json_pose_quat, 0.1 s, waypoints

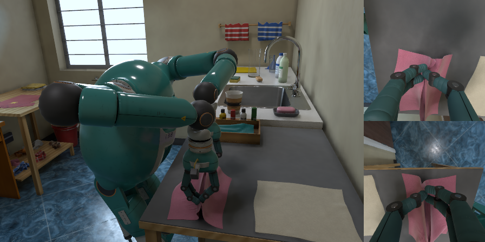R 358 -377 67, -1 1 -100, -100 -10 1, 0, tips 0 -2 143, 12 9 144, -12 7 146. L 333 -193 69, 1 1 -100, 100 10 1, 0, tips 0 5 143, 12 -2 147, -12 -8 143. Base. Camera 516 -1000 524, -29 89 -35, 95 30 -4
{"right": {"position": [0.358, -0.377, 0.067], "rotation": [0.001, -0.741, 0.672, 0.006], "gripper": 0.000, "thumb": [0.000, -0.002, 0.143], "index": [0.012, 0.009, 0.144], "middle": [-0.012, 0.007, 0.146]}, "left": {"position": [0.333, -0.193, 0.069], "rotation": [0.001, 0.672, 0.740, 0.007], "gripper": 0.000, "thumb": [0.000, 0.005, 0.143], "index": [0.012, -0.002, 0.147], "middle": [-0.012, -0.008, 0.143]}, "base": [0.000, 0.000, 0.000]}

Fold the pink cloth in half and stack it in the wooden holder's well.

{"right": {"position": [0.358, -0.377, 0.082], "rotation": [0.004, -0.748, 0.664, 0.003], "thumb": [0.000, 0.012, 0.135], "index": [0.012, 0.001, 0.141], "middle": [-0.012, -0.008, 0.139]}, "left": {"position": [0.333, -0.193, 0.084], "rotation": [0.001, 0.666, 0.746, 0.006], "thumb": [0.000, -0.010, 0.135], "index": [0.012, 0.016, 0.137], "middle": [-0.012, -0.002, 0.141]}, "base": [0.000, 0.000, 0.001]}
